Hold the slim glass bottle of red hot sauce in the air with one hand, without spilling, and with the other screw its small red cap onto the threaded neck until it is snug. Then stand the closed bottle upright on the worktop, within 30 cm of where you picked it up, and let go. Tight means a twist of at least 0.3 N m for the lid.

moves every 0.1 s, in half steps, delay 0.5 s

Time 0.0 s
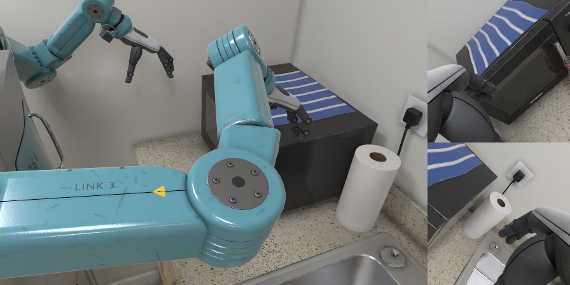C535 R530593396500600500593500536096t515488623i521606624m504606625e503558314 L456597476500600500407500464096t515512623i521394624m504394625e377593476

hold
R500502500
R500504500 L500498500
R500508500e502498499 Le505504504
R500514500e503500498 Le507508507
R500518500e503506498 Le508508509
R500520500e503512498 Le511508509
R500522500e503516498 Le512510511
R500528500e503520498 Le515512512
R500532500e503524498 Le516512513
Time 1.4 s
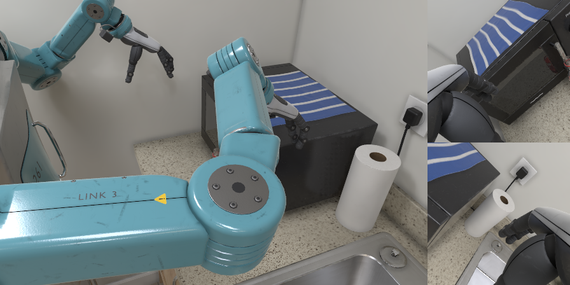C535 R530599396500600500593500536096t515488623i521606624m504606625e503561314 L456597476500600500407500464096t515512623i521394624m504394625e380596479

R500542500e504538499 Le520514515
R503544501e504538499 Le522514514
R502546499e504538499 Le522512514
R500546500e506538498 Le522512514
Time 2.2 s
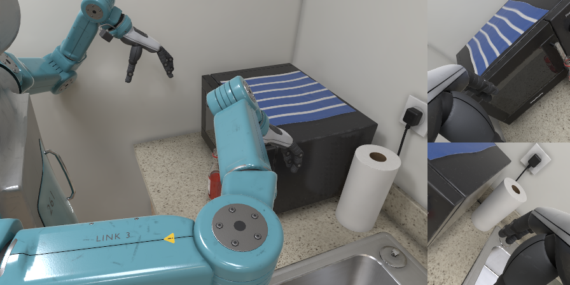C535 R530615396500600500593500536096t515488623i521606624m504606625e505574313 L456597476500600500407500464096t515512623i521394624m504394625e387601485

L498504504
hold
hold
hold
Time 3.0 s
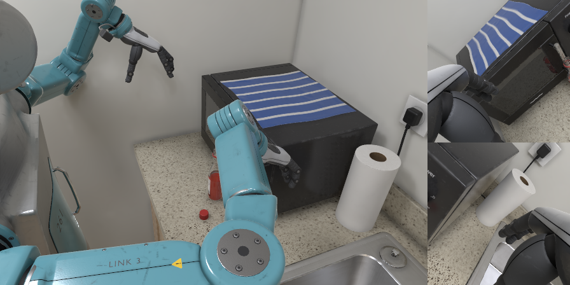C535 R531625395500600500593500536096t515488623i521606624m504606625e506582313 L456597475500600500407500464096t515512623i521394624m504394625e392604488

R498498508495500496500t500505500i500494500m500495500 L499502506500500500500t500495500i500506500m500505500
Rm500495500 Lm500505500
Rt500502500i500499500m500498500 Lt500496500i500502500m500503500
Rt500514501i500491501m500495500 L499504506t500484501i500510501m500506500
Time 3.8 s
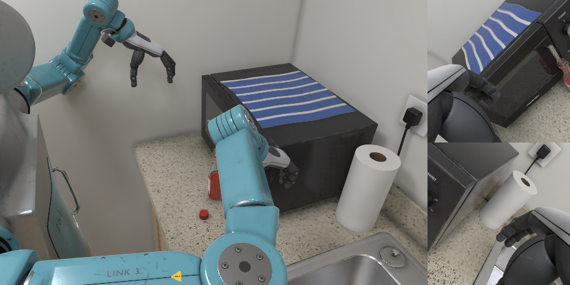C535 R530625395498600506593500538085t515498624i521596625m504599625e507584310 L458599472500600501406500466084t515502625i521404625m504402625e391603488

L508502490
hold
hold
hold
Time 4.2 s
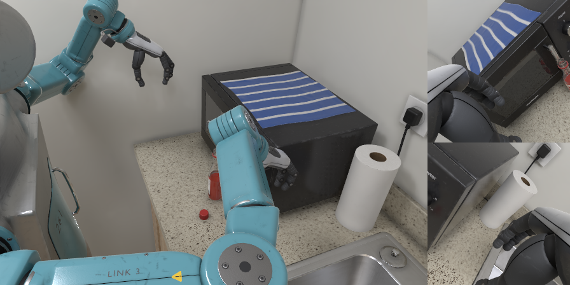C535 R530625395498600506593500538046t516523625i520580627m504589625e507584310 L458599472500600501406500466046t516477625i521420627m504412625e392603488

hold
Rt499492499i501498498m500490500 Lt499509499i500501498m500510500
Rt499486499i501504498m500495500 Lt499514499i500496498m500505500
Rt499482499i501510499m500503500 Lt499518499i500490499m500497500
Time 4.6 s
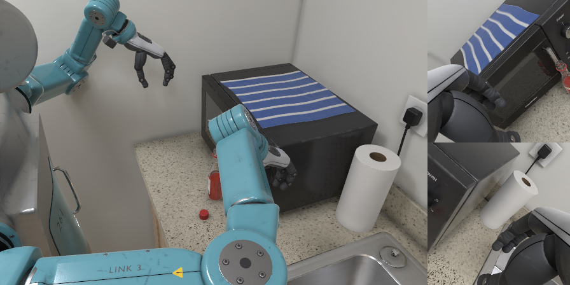C535 R530625395498600505593500538043t516525625i520578627m504587625e507584310 L459599470500600500406500466043t516475625i521421627m504413625e394603488

Rt500481500i500516500m500513500 Lt499519500i500484500m500487500
Rt500484500i500515500m500514500 L503502498t500516500i500486500m500486500
L515514490500504500500
Ri500504500 L538536470498512501500
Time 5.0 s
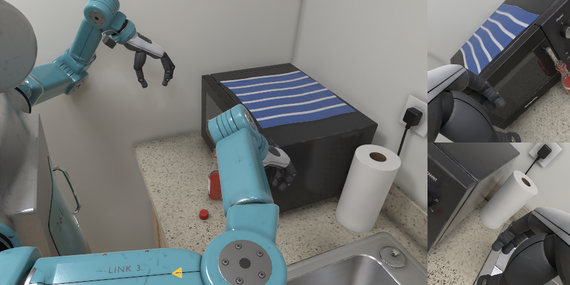C535 R530625395498600506593500538046t515519625i521578625m504581625e507584310 L459599470500600500406500466046t516482624i521422625m504419625e394603488

L561560444497518502500
L578576419498526501500
L581584395500532500500
L572580382500534500500
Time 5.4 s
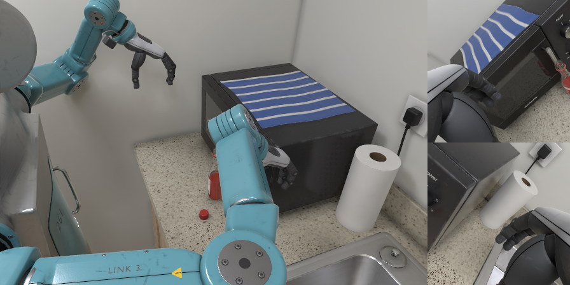C535 R530625395498600506593500538080t515500625i521594625m504594626e507584310 L460599470500600500406500466080t515500625i521406625m504405626e394603488

L559570383501532497500
L541552400501526494500
L523532434499518496500
L509514470
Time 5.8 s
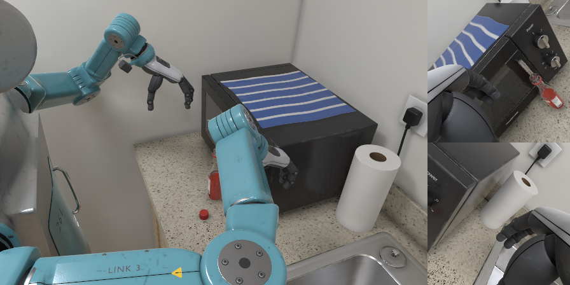C535 R530625395498600505593500538085t515497624i521597625m504596625e507584310 L473613456498600499402498481085t515503624i521404625m504403625e403610484

hold
hold
hold
R500504500 L500502500
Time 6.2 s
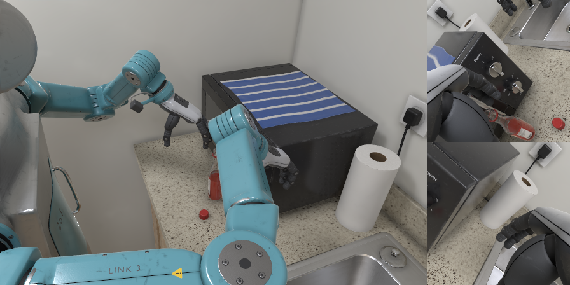C535 R530625395498600506593500538085t515497624i521597625m504596625e507584310 L485626433500600500400500504085t515503624i521404625m504403625e417621473

R500514500e503506501 L500514500e499508506
R500530500498500501500e506518501 L500530500e503524508
R502546499e507534500 L501544502e503542505
R503556501e507542500 L501554502e499548503
R500550500e507540500 L500552500e501546504
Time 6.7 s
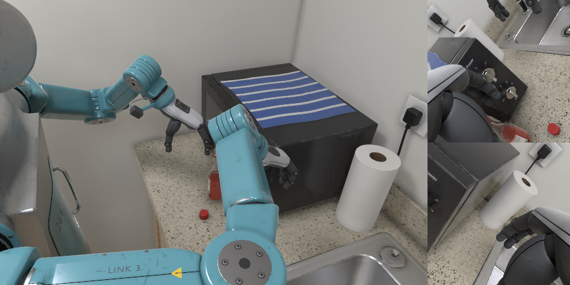C535 R530625395498600506593500538085t515497624i521597625m504596625e507584310 L485627432500600500400500504085t515503624i521404625m504403625e417621473

R500546500e509538499 L500548500e503544505
R500544500e509540499 L500544500e505544504
R500542500e509538499 L500542500e508542504
R500534500e509536499 L500536500e511540505
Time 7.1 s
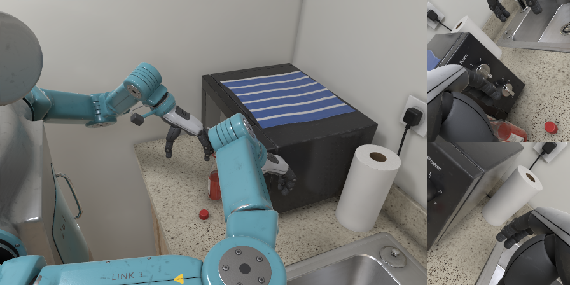C535 R530632395497600505593501538085t515497624i521597625m504596625e508588310 L485633432500600500400500504085t515503624i521404625m504403625e417626474

R500524500e509530499 L498526501e515534504
Re506512501
L499500498
R497498499
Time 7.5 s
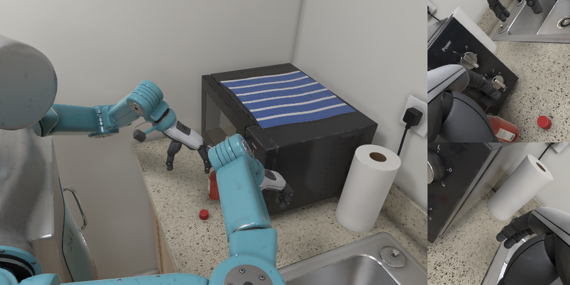C535 R530642395497600505593501538085t515497624i521597625m504596625e509597310 L485644432500600500400500504085t515503624i521404625m504403625e417636475

hold
hold
R501504497507500503500t500503500i500497500m500497500 L504506499500502500500t500497500i500503500m500503500
R497504495513500505500t500504501m500499500 L506508498t500495501i500504501m500501500
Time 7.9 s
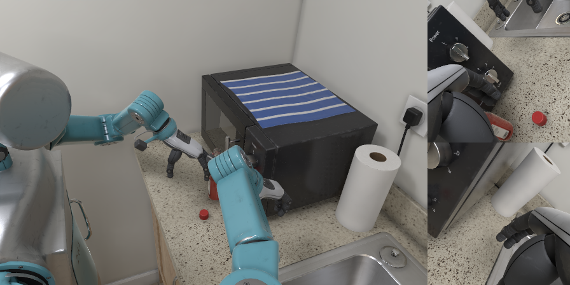C535 R530648395497600505593501538085t515497624i521597625m504596625e511602310 L485649432500600500400500504085t515503624i521404625m504403625e419643476

R493508490522498512500t500513501i500492501m500496500 L510514493500504500500t500486501i500509501m500505500
R491512487531494518500t500504500i500497500m500496500 L514522493501504502500t500496500i500504500
R487518480543492524500i500497500m500495500 L520530491501506502500t500499499m500505500
R483520478553492529500i500501500m500499500 L524536489500508500500t500500499i500502499m500505500
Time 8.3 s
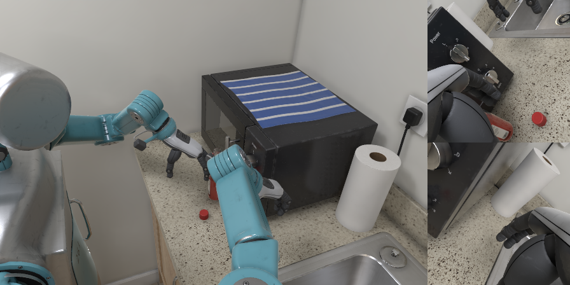C535 R530647395497600505593501538085t515497624i521597625m504596625e511602309 L485649432500600500400500504085t515503624i521404625m504403625e419643476

R480522477557492531500t500507500i500495500m500497500 L525538488500508500500t500497500i500504500m500505500
R480524477559492530500t500500499i500499500m500499500 L525540488500508500500t500495500i500505500m500505500
R480526477560492532500t500503500i500499500m500498500 L523540492500506500500t500495500i500505500m500505500
R478526478558492533500t500497500m500500499 L518538495501504497500t500496500i500505500m500505500
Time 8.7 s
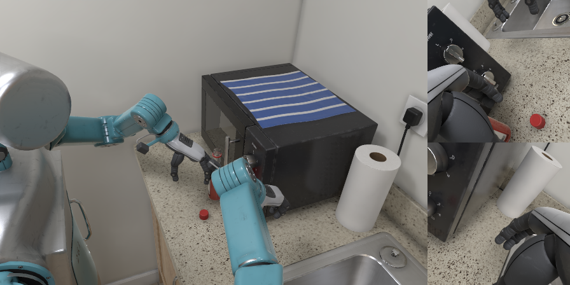C535 R528649394489597520592502540071t515506625i521590626m504593625e511607301 L487652431500600500400500507069t515493625i521411626m504408625e420644475

R482522483552492528500m500500499 L512534497501504497500t500496500i500505500m500505500
R487520487544494523500m500501500e465550473 L508530497500502500500t500496500i500505500m500505500
R489520488541496521500m500500501e454582485 L507526500t500496500m500505500
R488518489538496520500e440608500 L506524501t500501500i500501500m500501500
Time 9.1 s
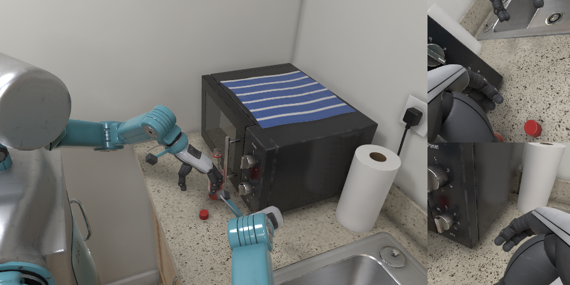C535 R523653391468577555588504547066t515507625i521588626m504589625e506620281 L492660428499600500401499513064t515493624i521415625m504413625e420648472

R486516490534496518500e433608511 L501520502t500494499i500505499m500502499
R491510494526496514500e445580515 L502514503t500497500i500501500m500501500
R494508494517498508500e464550515 L501510502t500495500i500503500m500503500
Lt500500501i500498500m500500501
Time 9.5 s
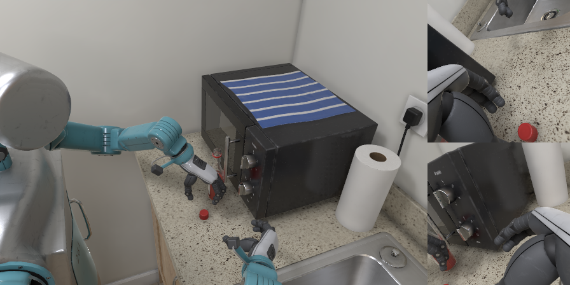C535 R518656388451543576585503553069t515505625i521589626m504589625e498630270 L495667427500600500401500515053t515488624i521421625m504419625e419650471

hold
Li500498500m500499500
Lt500501500
L500502500t500499499i500501500m500501499
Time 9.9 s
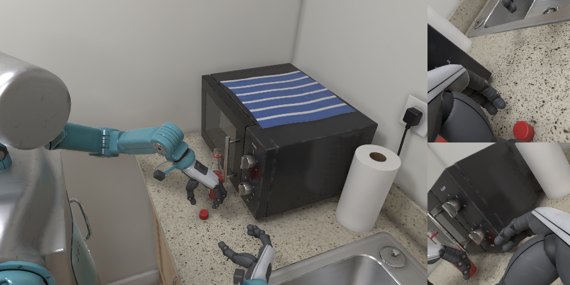C535 R516658386445517582583501556070t515505625i521589626m504589626e486650271 L496672428500600500401500515045t515483624i521425625m504422625e418651470

L500508500m500501500
L500516500t500497500i500503500m500503500
L500526500t500496500i500501500m500501500
L498532501t499500500
L498534501t500499500i500501500m500501500
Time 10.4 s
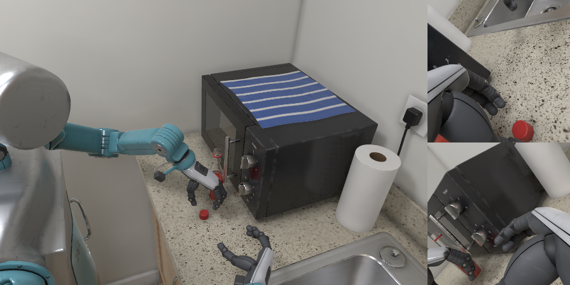C535 R516659385445514582583500556070t515505625i521589626m504589626e483653272 L496672428500600500401500515046t515483625i521423625m504423625e417652470

L500528500t500493499i500505500m500503500
L500520500t500498500i500502500
L500512500499500498500t500495500i500502500
Lt500502500
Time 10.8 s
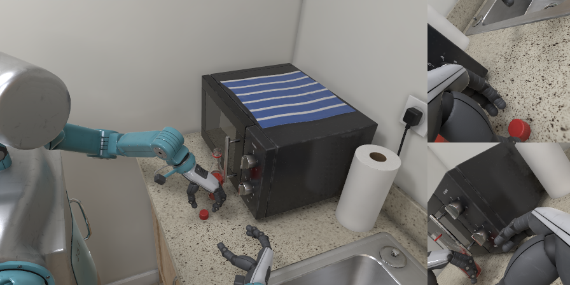C535 R516659386444514582583500556070t515505625i521589626m504589626e483653272 L496675428499600500401499515041t516481624i521425625m504425625e416653470

Lt500502500
Lt500501500m500501500
Lt500496500i500504500m500505500
hold
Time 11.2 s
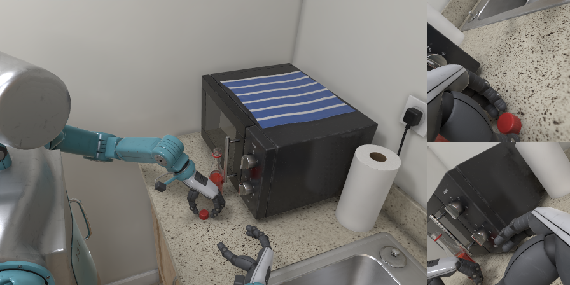C535 R516659386444514582583500556070t515505625i521589626m504589626e483653272 L496681428499600500401499515034t515477624i521428625m504427625e414655469

Li500504500m500505500
Lt500497500i500504500m500504500
Li500501500m500501500
Lt501488497i500507498m500503498
Lt501482495i500511497m500505498
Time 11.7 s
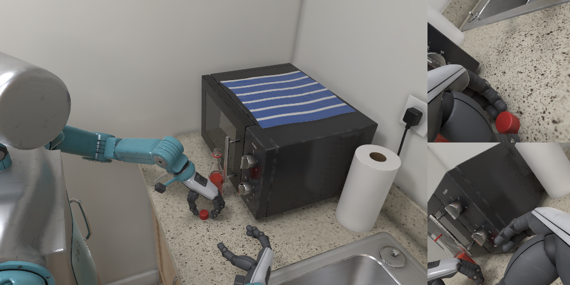C535 R516659385445514582583500556070t515505625i521589626m504589626e483653272 L496682428500600500401500515033t515477624i521429625m505429625e413655469

Lt501491497i500506498m500502499
Lt501492498i499507498m500502500
Lt501492498i499508498
Lt501491498m500503499
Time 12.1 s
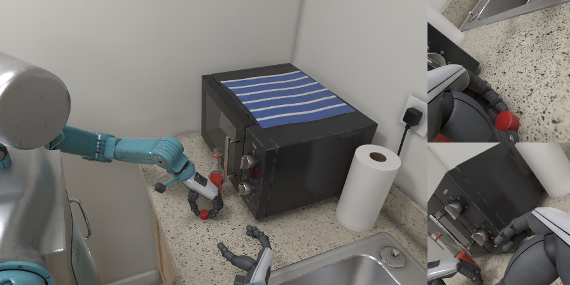C535 R516659386445514582583500556070t515505625i521589626m504589626e483653272 L496682428500600500401500515024t515473624i521433625m505434625e413655469

Lm500503499
Lt501491498
R498500501501502502500 L500494500t501492498i500507499m500502500
R496500505501504502500e496506501 L499486498i500506499m500501500
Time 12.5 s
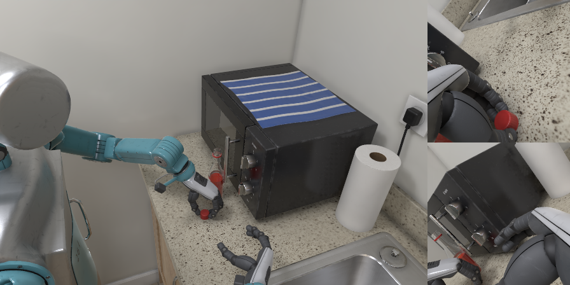C535 R516659386444514582583500556070t515505625i521589626m504589626e483653272 L496682428500600500401500515021t515470623i521434625m504436624e413655469

R494500509500510500500e493506497 L501466497500498500500t501493499
R491500516499516498500e498498494 L501444494t501494499i500505499
R491502518497518499500e515478490 L500434493500496500500
R488498518500516500500e530460487 L501434490500494500500t501495499i500504499
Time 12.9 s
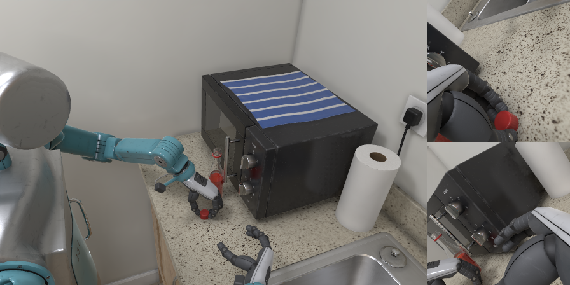C535 R516659386445514582583500556070t515505625i521589626m504589626e483653272 L496682428500600500401500515021t515471624i521434625m504436624e413655469

R482490519504512499500e550438493 L501438490501492502500t501496499m500501500
R485494517504514499500e562418502 L501434487501492502500t501497499i499503499m499500500
R488504522498526501500e564418524 L501416487500488500500
R480510535498534501500e557444549 L502400482500482500500e568448493
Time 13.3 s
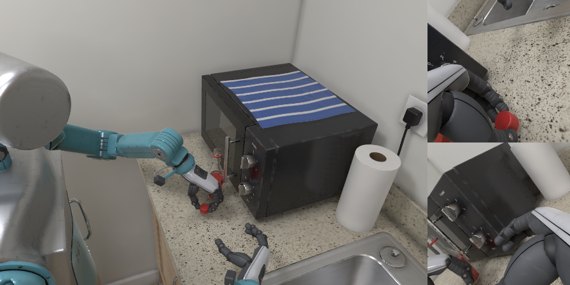C535 R514659388452514587587501549070t515505625i521589626m504589626e483653271 L496673427500600500401500514021t515471624i521434625m504436625e416653469

R470514552497540502500e547478581 L500400483500470500500t500496499m501500500e573426497
R461514567497546502500e535512614 L501410487500458500500t501494499i500505499m501501500e569414499
R454514582496550501500e525522652 L502422492500448500500t501492498e559400501
R448512588497552499500e509522682 L504434495500440500500t501491498i500507498m500502499e547368512
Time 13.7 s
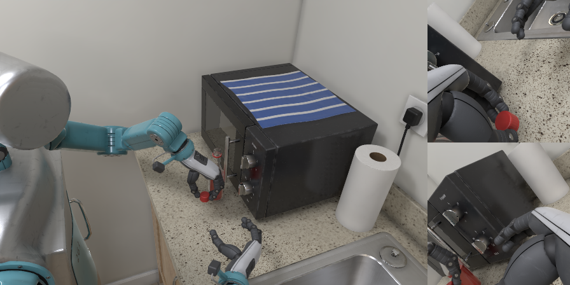C535 R511657394465512593594500535070t515505625i521589626m504589626e496637272 L496656424500600500400500506022t516472624i521434625m504436625e427647468

R451510588500552500500e483524690 L503440498500436500500e532338515
R455512588500550500500e454530678 L503442501498434501500m500503499e520330501
R468514584500544500500e434532653 L503440501497432499500e511338481
R479516579500540500500e424530623 L502440499499432498500m500502500e504354463
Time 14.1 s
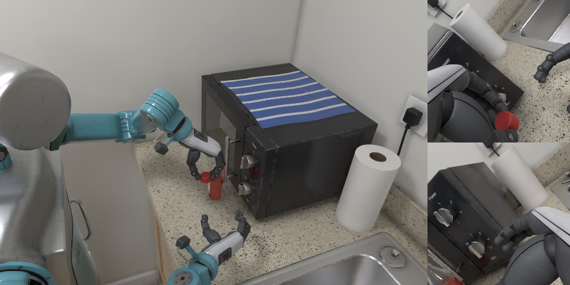C535 R506660405492513599600501508070t515505625i521589626m504589626e502635286 L496638421500600500402500483022t516472624i521434625m504436625e439635468

R491518566501532502500 L503444498501438497500e501380456
R500516553501524502500 L503452498501448497500e495404457
R504514538501516502500 L502466499499462498500t501493499i500506499e495434465
R502508525501510502500e468510524 L502476499500476500500i500505499m500501499e496460476
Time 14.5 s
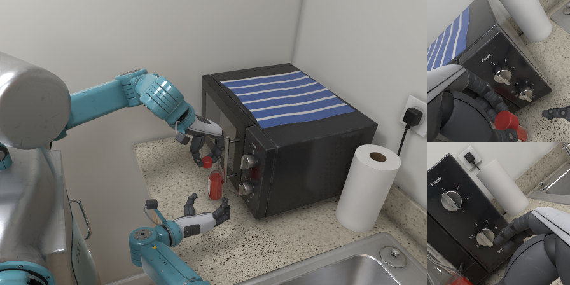C535 R498663423528514595596500472070t515505625i521589626m504589626e500640324 L497626421499600500420499440021t516471624i521434625m504437625e447603469

R501504512e484510508 L502488499500488500500t501494499e498480487
Lt500497499i499503499m500500499
L500500500i499502499
Lm500500501
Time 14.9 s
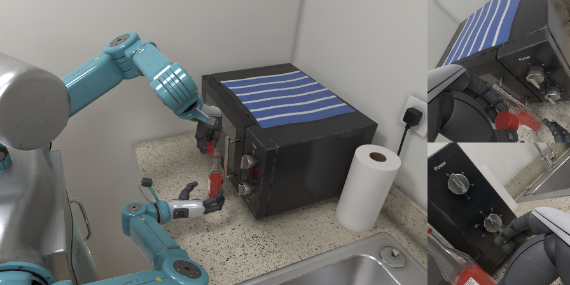C535 R498666436548514587588500452070t515505625i521589626m504589626e485645345 L497615421500600500453500412021t516471624i521434625m504437625e447577461

Rt500501500m500499500 Lt501495499i500504499
R502502506 Lt501494499i500505499m500501500
R507502514500502500500t500507500i500497500m500497500 Lm500502499
R513504523t500503500i500498500m500497500
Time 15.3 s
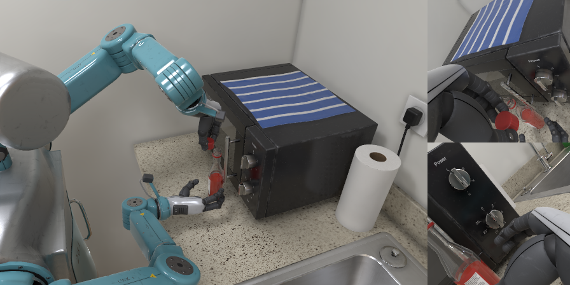C535 R498667438550514585586501449070t515505625i521589626m504589626e481647348 L497613420500600500460500408022t516472624i521434625m504436624e446571457

R516504530500502500500t500503500i500498500m500496500e476502518
R517506532t500501500i500497500 Lt500495499m500501500
R516504528t500502500m500497500 Li500504499
R513504520i500497500 Lt500496499
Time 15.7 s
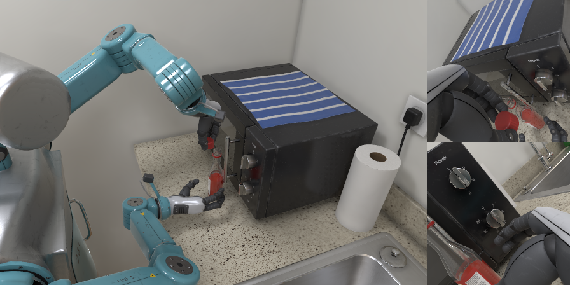C535 R499667439550514585586501449068t515505625i521589626m504588626e481647349 L497613420500600500460500408021t516472624i521434625m504436625e446571457

R509502513t500504500i500499500m500498500
Rt500500499m500500499
R499500503t500502500i500498500m500499500 Li500503500
Rt500501500i500499500m500497500
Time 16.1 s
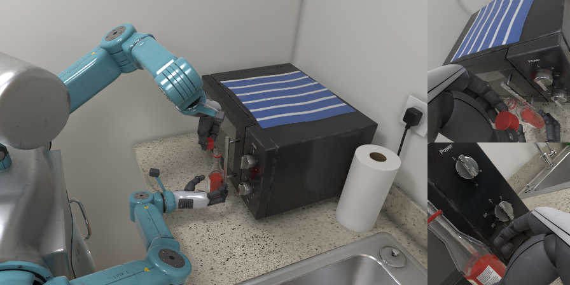C535 R502668445551514585585501448061t515509625i521585626m504584626e476647353 L497613420500600500460500408021t516472624i521434625m504436625e446571457

Rt500505500i500497499m500495500
Ri500496500m500495500 Lt501497500m500500499
Rt500504500i500495500m500495500
Rt500504500i500495500m500495500
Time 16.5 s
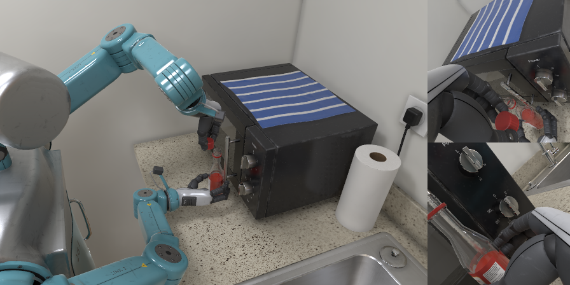C535 R504669447551514585585501448057t515512624i521584626m504582625e475646355 L497613420500600500460500408022t515472624i521434625m504437625e446571457

Rt500504500i500495500m500495500
Rt500504500i500495500m500499500 Lt500497499i500502499
Rt500499500i500495500 Lt500498499
R500500500t500503499i500497499m500498499
